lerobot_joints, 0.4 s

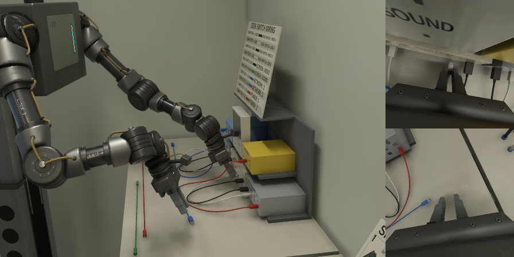R joints 20 25 -23 95 -66 -67 91, 536 -263 909, 43 0 -91, 0 -100 0, 22. L joints 39 1 -42 46 -14 -59 63, 671 124 847, 41 8 -91, 21 -98 1, 11. Torso joints 926. Base. Camera 698 -1356 1486, -11 95 -29, 99 10 -5
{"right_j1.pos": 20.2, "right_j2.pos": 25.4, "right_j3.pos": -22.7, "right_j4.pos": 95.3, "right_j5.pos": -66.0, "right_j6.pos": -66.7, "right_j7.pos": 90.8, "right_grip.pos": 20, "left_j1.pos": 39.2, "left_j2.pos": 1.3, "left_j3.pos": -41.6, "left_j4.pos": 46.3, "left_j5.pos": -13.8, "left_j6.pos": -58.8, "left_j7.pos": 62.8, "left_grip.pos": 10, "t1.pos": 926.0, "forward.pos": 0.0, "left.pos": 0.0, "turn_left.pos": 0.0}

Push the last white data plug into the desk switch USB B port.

{"right_j1.pos": 20.2, "right_j2.pos": 25.4, "right_j3.pos": -22.7, "right_j4.pos": 95.2, "right_j5.pos": -66.0, "right_j6.pos": -66.7, "right_j7.pos": 90.7, "right_grip.pos": 20, "left_j1.pos": 41.1, "left_j2.pos": 0.2, "left_j3.pos": -41.3, "left_j4.pos": 41.8, "left_j5.pos": -13.5, "left_j6.pos": -56.6, "left_j7.pos": 61.9, "left_grip.pos": 0, "t1.pos": 926.0, "forward.pos": 0.1, "left.pos": 0.0, "turn_left.pos": 0.0}
